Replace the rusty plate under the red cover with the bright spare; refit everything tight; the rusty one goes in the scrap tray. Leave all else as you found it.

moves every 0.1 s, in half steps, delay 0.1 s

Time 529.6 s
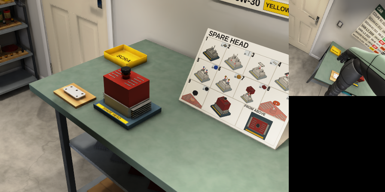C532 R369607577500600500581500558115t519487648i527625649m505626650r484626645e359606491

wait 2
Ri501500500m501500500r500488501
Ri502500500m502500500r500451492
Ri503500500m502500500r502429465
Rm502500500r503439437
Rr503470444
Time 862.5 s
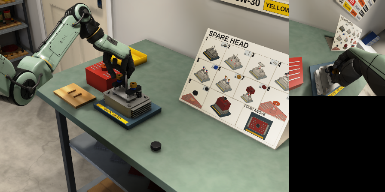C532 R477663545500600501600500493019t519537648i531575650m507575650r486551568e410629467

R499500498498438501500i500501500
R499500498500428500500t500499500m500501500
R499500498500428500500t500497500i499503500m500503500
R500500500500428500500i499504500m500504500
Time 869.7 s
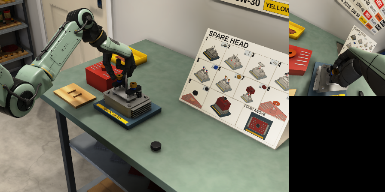C532 R477663544500600499590500543022t519536648i531577650m509577650r486551568e411634457

R500500500502430501500i500503500
R501500498502430499500t501499500i500501500r500499502
R501500498502432499500t501499501i500501500r500498506
R501500498501432502500m500501501r500499506
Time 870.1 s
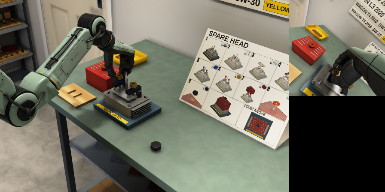C532 R477663544501600500555500583027t519533648i531580650m509580649r487550571e415635452

R502500499501430502500r500499507
R502500501501430502500t500499500r500500506
R502502499501428502500t500503500i500497500m500497500
R503500497499426502500t500505500i500495500m500495500r500500503
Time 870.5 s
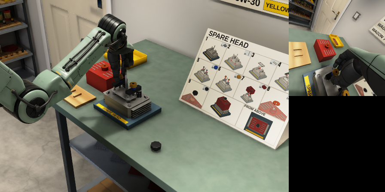C532 R477663544501600500504500600028t519533648i531579650m509580650r487549579e424631454

R503498497499434502500m500495500
R500498500501464502500t501500500i500499500m499499500
R500500500501500502500t501506498i499497499m499497498r500500499
R498500499499538502500t501515495i498492497m499493496r500500496
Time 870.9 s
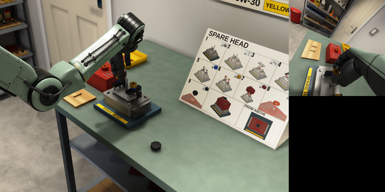C532 R478663544500600500476500597021t520536648i531576650m508576650r487549580e430626457

R498500499498564501500t502520494i498490497m500491496
R498500501500574500500t502515496i499492498m500493498r500500496
R498498501502574499500t503517495i499490497m500492497r500500497
R498498501500572500500t503520493m499491496r500500497
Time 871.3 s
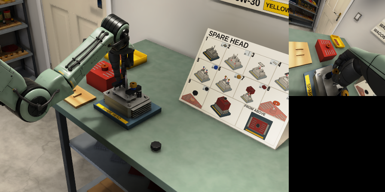C532 R477663544499600500528500596016t519539648i531575650m508575649r487549575e420633452

R498500501499570498500i498489496m499490496r500500497
R499500502499570498500t504522493i498488496m500489496r500501497
R499498502499570498500r500501497
R499498502499570498500
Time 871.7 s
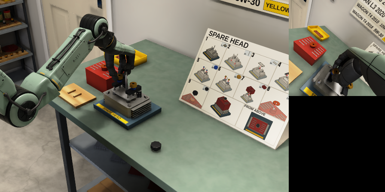C532 R477663544500600500573500568016t519539648i531574649m508574649r487550571e413636453

R499500502498570501500t504520493r500501497
R499500502498572501500t504519494i498490497m499490496
R499500502498574499500t503517495m499491497r500501498
R499500502498578499500t503516495i498491498m499492497r500501499
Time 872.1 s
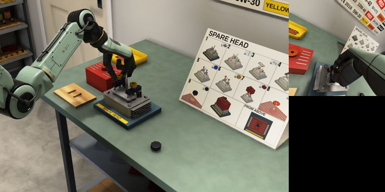C532 R477663544499600500598500520016t519539648i532574649m508574649r487551568e410632461

R499500502499562498500t501508498i499495499m500496499
R501500502499530498500t500501500i500500499m501500500r500500501
R500500500498508501500t500499500i500501500m501500500r500499501
Ri500501500m500501500
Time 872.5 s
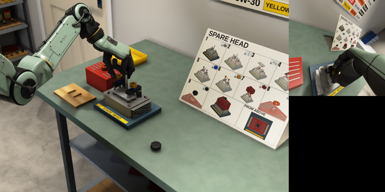C532 R477663544500600500600500491019t518537648i532575649m509576650r487551569e411628468

Rt501500500i500501500
Rt501499500i500501500m500501500
Rt501497499i500504499m500504499
Rt501497499
Rt500498500i500502500
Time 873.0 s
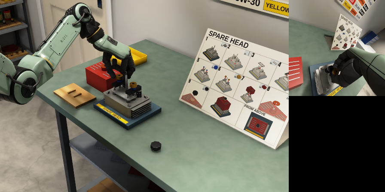C532 R477663545500600500600500492025t519535648i532579649m508579649r487550569e411628468

R500498500500482500500t500498501m500501501r500499504
R500498500500452500500i499500501r500499506
R501500496500432500500t500498501r500498508
R501500496502426499500i499501500r500499506
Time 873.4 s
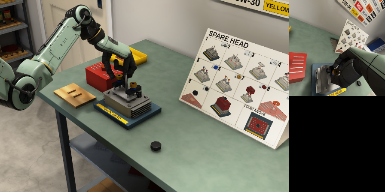C532 R477663545500600499597500523028t519533649i531580650m508580650r487549575e410632461

R501500498502428499500r500499505
R500500500500430500500
R499500498501430502500
R501500498502430501500
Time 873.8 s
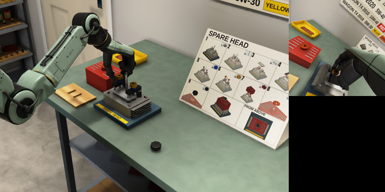C532 R477663544500600499571501570029t519532649i531580650m508580650r487548579e413635454

R501500498502430501500
R502500499501430502500
R502500499501430502500
R502500499501428502500t500502500m500499500
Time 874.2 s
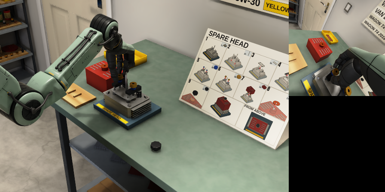C532 R477663544500600499525501597029t519532649i531580650m508580650r487548579e420633453

R502498499501426502500t500506500i500496500m500495500
R502498499501426502500
R502498499501448502500i500496500m500495500
R500500500501478502500i500501500m500499499
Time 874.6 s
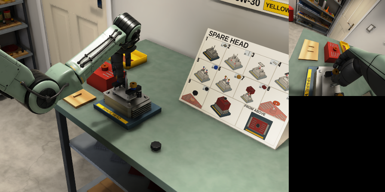C532 R478663544500600500475500597021t519536649i531577650m508576650r487548579e430626457

R498500501501518502500t501511497i499497499m499496498r500501498
R498500499500556500500t502520493i499492497m499492496r500500496
R498498499500572500500t503523492i499490497m499490496
R496498501500574500500t504523492i499489497m500489496r500500496
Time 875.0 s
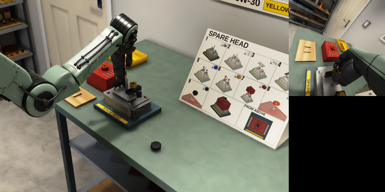C532 R477663544500600499507501600016t519540648i531576649m507575649r487548576e424631454

R497498503502572499500i498488497r500500497
R497498503501572498500r500500497
R497498503499570498500t503521493i498490497m500491497r500501497
R497498503499570498500t503519494i498491497m500492497r500501497
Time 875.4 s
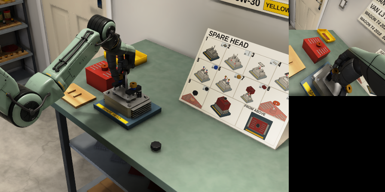C532 R477663544500600500558500582016t519540648i531576650m508574649r487548572e415635452

R497498503500570500500t502517494i499492497m500493497r500501497
R497498503500570500500t502515495i499493498m500494498r500501497
R499498504498572499500t502514496
R499498504498574499500m500495498r500501498
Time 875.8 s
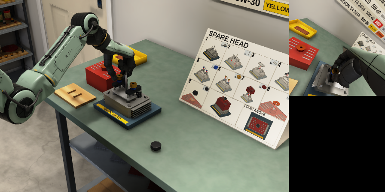C532 R477663544499600500592501540017t519539648i531576649m508574649r487550569e411634458

R499500504499576498500r500502499
R499498504499572498500t502511497i499495498m500496498r500501499
R499498504500546500500t501504499i500498500m500499500r500500501
R501498502498512501500t501500500i500501500m500500501r500499501
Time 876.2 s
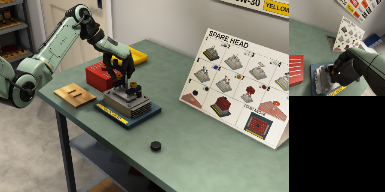C532 R477663544500600501600500493017t518539648i531576649m508575649r487551568e410629467

R501498502498470501500t501499500m500501500r500499501
R500500500500438500500i500501500
R500500500502428499500t500499500i500502500m500501499
R499500498502428499500t500497500i500504500m500502500
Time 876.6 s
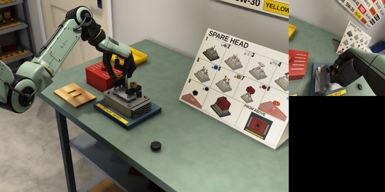C532 R477663544500600500595500530021t519537648i531577650m508576650r487550569e410633460

R499500498500428500500t500496500m500503500
R502500499500430500500t500497500i500501500m500503500
R502500499502432501500t500499500i500499500
R501500498502432501500t500499500i500499500r500499505
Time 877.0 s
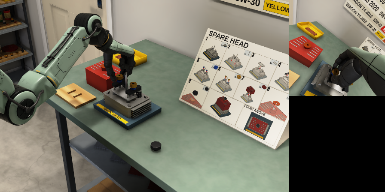C532 R477663544501600499566500575027t519533648i531580650m508580650r487550569e414635453

R501500498501432502500r500499506
R502500499501430502500t501499500i500501500r500498508
R502500499501428502500r500499506
R502500499501428502500t501503500i500498500m500497500r500500505
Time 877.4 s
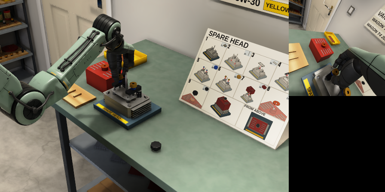C532 R477663544501600500517500598028t519532649i531580650m508580650r487548577e421633453

R502500499501428502500t500505500i500496500m500496500r500500503
R502500499501436502500m500496500
R502498499501462502500t500503500i500496500m500496500
R499498498499498502500t500502499i499500500m500499500
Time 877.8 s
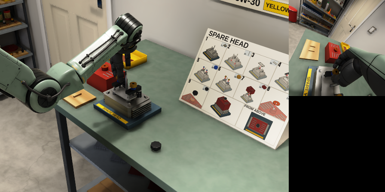C532 R478663544501600501474500596020t520536649i531576650m508576650r487548580e430626457

R498500499499538502500t501511497i499497499m500496498r500501497
R498500499500566500500t502520493i498492497m499492496r500500496
R498500499500574500500t503523492i499490496m499490495
R496500501500574500500i499489497m499489496r500500497
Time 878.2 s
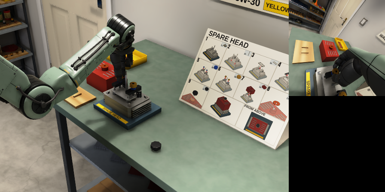C532 R477663544500600500514500599016t519540647i530575649m507575649r487548576e422632453

R499498502500572500500m500489496r500500497
R499498502500570500500r500500497
R497498503499570498500r500500497
R497498503499570498500t503521493m500490496r500501497
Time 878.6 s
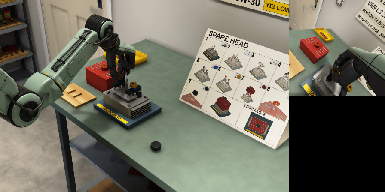C532 R477663544499600500563500577016t519539648i531575649m508574649r487548573e414636452

R499500502499570498500
R499500502498572499500t503520494i498491497m500491496r500501497
R499498502498572501500t503519494r500501497
R499500504500574500500t503518494
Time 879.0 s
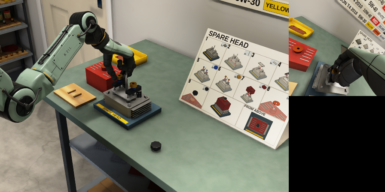C532 R477663544499600500594501534016t519539648i531575649m508574649r487550569e411634459

R499500504499578498500t503517495i498492498m499492497r500501498
R499498502498562499500t501509498i499496499m500496499r500501500
R499498502498530499500t500501500i501500500m501500500r500500501
R501500502498492501500t500499500i501500500m501500500
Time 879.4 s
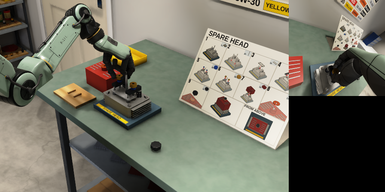C532 R477663544500600500600500492018t519538648i531575650m508575650r487551568e410629467

R500500500500452500500i500501500m500501500r500499501
R499500498500430500500t501500500
R499500498500426500500t500500499i500502500m500501500
R500500500500428500500t500497499i500503499m500503499
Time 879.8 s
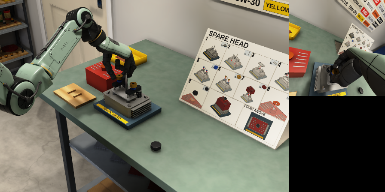C532 R477663544500600499593500537021t520537648i531577650m508577650r487550569e410634459

R500500500502430499500i500503499m500503499
R501500498502432501500i500502500m500503499
R501500498501432502500t500498501i500500501r500499503
R501500498501432502500t500498501i500500501m500501501r500499506
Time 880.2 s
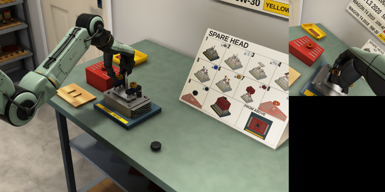C532 R477663544501600499561500579027t519534648i531580649m508580649r487550570e414635453

R502500499501430502500r500499507
R502500499501430502500i500501500r500499507
R502500499501430502500t500501500i500499500r500500505
R504500499501426502500t500504500i500495500m500496500
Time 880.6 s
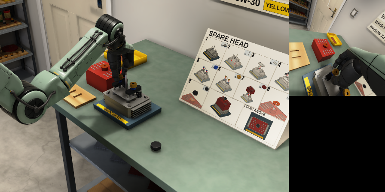C532 R477663544501600500511500599028t519532648i531580650m508580650r487548578e423632454

R502500499501426502500m500495500
R502500499501448502500t500504500i500496500m500495500
R502500499499478502500t501500500i500499500m500499500
R499500498t501510497i499495498m500496498r500500498
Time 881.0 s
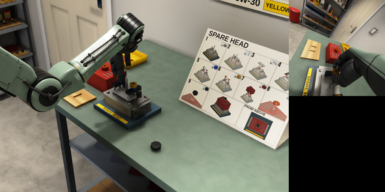C532 R478663544500600500473500596021t519536649i531576650m508576650r487549579e431625458

Rt502519494i498490496m499492496r500500496
Rt502523492i498488496m499490495
Rt502521493r500500497
R500498500t502521493i498488496r500500497
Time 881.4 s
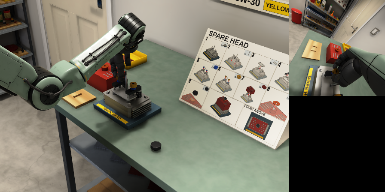C532 R477663544500600500473500596016t520539647i531574649m508574648r487549575e431625458

R500498500500524500500m500491497r500500497
R498498501500556500500r500500497
R498498501502570499500r500501497
R498498501502572499500
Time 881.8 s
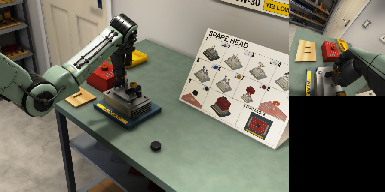C532 R477663544499600500507500600016t519539647i531574649m508574649r487549572e424631454

R498498501499572498500r500501497
R498500501499572498500
R498498501500570500500
R500498500500568500500i498489497r500501498
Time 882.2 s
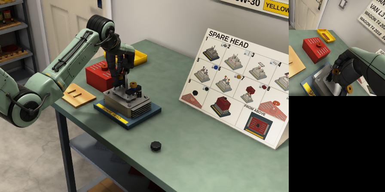C532 R477663544499600501559500581016t518539647i531574649m508575649r487550569e415636452

R500500500498568499500
R498498501498570499500
R499500502498570499500t503519494r500501500
R501500502498572501500t503518494m500491496
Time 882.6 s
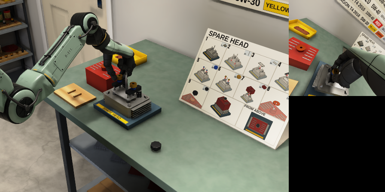C532 R477663544500600500592500540016t518539648i531574650m508574649r487551567e410634458

R500500500500574500500t503517495i498490497m500492497
R500500500498572501500t502513497i499493498m500494498
R500498500498546501500t501504499i499498499m500498499
R498498501498510499500t500500499i500501500m499500500
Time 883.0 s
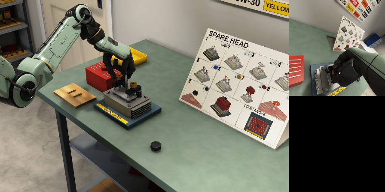C532 R477663545500600500600500492017t518538648i531574650m508575649r487552568e411629467

R499500498500470500500t500500499m500501500
R499500498500438500500t501500500i500501500
R499498498500426500500t500499500m500501500
R499500498500426500500t500498500i500503500m500503500
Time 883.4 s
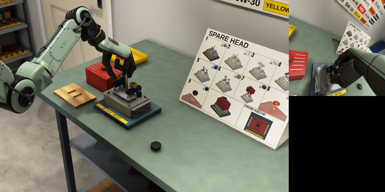C532 R477663544500600499596500530021t519537648i531576650m508576649r487552568e410633460

R500502500500428500500t500497500m500504500
R500500500502428501500t500498500i500503500m500503500
R502498499502430501500t500498500m500501500r500498504
R501498498502432501500t501498501r500497507
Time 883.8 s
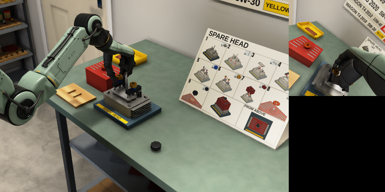C532 R477663544500600499566500575026t518534648i531579650m508580649r487551568e414635453

R501500498502430501500m500501500r500497508
R502500499501428502500r500499507
R502498501501428502500r500500505
R502500501502428501500t500503500i500497500m500497500r500500504
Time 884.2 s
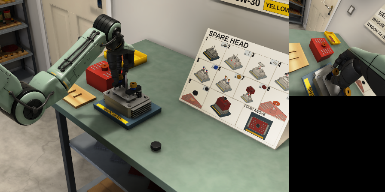C532 R477663544500600499518501598029t519532649i531580650m508581649r487549578e422632453

R502500499502426501500t500505500i500495500m500496500
R502498499501434502500
R502496499501462502500t500504500i499497500m500496500
R500498500500498500500t501506498i499497499m500497499r500500499
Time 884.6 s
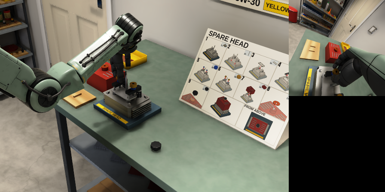C532 R477663544500600500474500597020t519536649i531576650m508576649r487548580e431626457

R498500501500538500500t501515495i498492497m500494497r500500496
R498500499500566500500t502519494i498490497m500492497
R498498499500574500500t502520494i499490497m500492497r500500496
R498498501500572500500t503521493i498488496m499491496r500500497
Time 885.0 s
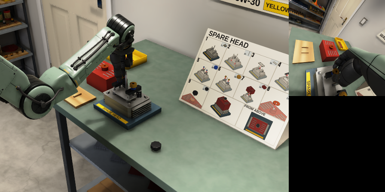C532 R477663544500600500515501599017t519539648i531575650m508575649r487548576e422632453

R498498501500570500500m499490496r500500497
R498498501501570498500t503520493i498489496m499491496r500500497
R499498502499570498500r500501497
R499498502499570498500
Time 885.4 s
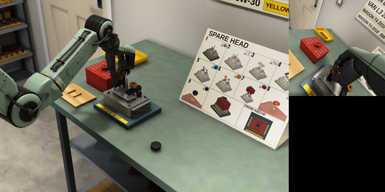C532 R477664544499600500563500577016t519539648i531574649m507575649r487549572e414636453

R499498502499570498500r500501497
R499498502500570500500
R499498502500572500500
R501498502498574499500r500501498
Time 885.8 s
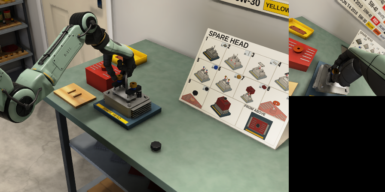C532 R477664544499600501594500533016t519539648i531574649m507575648r487550569e410634458

R501498502498574499500
R501498502498562499500t502511496i499494498m500495498r500501499
R501498502498532501500t500501500i500499500m500499500r500499501
R500498500500494500500t500499500i500501500m500501500
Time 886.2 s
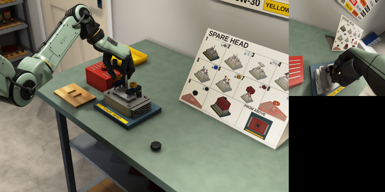C532 R477664545500600500600500492017t519538648i531574649m507575649r487551568e411628467

R500498500500454500500
R499498498500432500500t501500500i500501500m500501500
R499500498500426500500i500501500m500501500
R501500498500426500500t500498500i500503500m500503500
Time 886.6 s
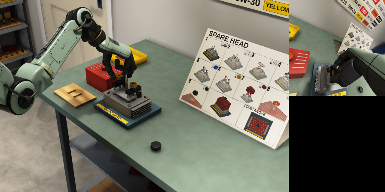C532 R477663544500600500594500535020t519537648i531576650m507576649r487550569e410634459

R502500499500428500500i500503500m500503500
R500500500502430499500t499498500i500502500
R499500498502430501500t500498500r500499504
R501500498501430502500t500498500i500501500r500499507
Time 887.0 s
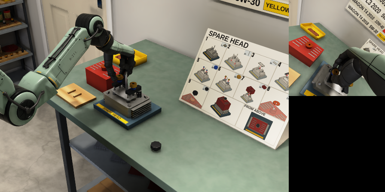C532 R477663544500600499562500578025t519535648i531579650m507579649r487549570e414636453

R502500499501430502500t500498500m501501501r500499507
R502500499501430502500r500500506
R502500499501428502500r500500505
R502500499502426501500t501504500i499496500m500497500
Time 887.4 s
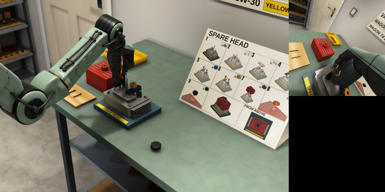C532 R477663544501600499513501599028t519533648i531580650m508580650r487548578e422632454

R502500499501426502500m500495500
R502500499501444502500i500496500m500495500
R502498499501474502500t500500501i500499500m500499500
R500498500501514502500t500505499i500497499m500498499r500500499
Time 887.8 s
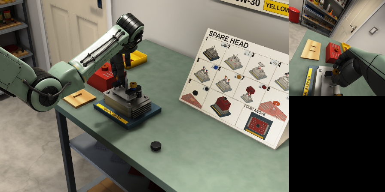C532 R478663544500600500473500596021t520536648i531576650m508576650r487548580e431626457

R498500499500552500500t501515496i499493498m500494497r500500496
R496500499500570500500t502521493i498490497m499491496
R498498501500574500500t503521493i498489497m499491496r500500496
R498500501500574500500t504520493m499490496r500500497
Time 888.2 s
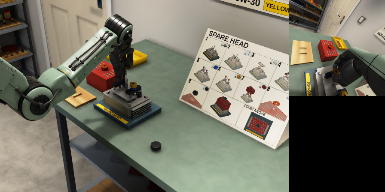C532 R477664544499600500520500598016t518539648i530575649m507575649r487548576e422633453

R499498502499572498500t504521493i498488496m500489496r500500497
R499498502499570498500r500500497
R499500502499568498500r500501497
R499498502499568498500
